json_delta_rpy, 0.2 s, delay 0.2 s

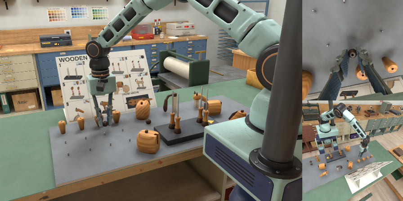R 531 312 55, 0 0 -100, 0 100 0, 21. Base. Camera -340 495 479, 85 -37 -37, -41 -91 -2

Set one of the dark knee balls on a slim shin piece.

{"arm": {"position": {"x": -22.2, "y": -30.4, "z": 30.0}, "grip": 0.09}}
